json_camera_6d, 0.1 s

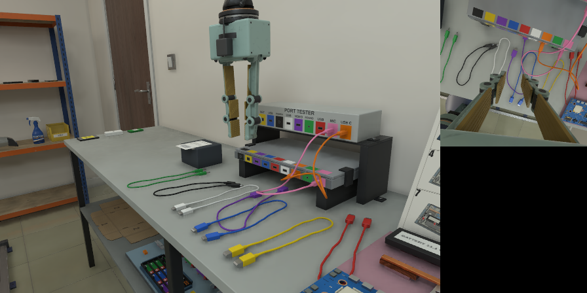R 53 -45 737, 5 97 25, 71 14 -69, 40. Camera 343, -4 -97 -25
{"arm": {"position": [0.053, -0.045, 0.737], "rotation": [0.698, -0.211, 0.684, 0.714, 0.142, -0.685], "gripper": 0.040}}

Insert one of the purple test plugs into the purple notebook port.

{"arm": {"position": [0.083, -0.075, 0.764], "rotation": [0.672, -0.208, 0.710, 0.739, 0.138, -0.659], "gripper": 0.040}}
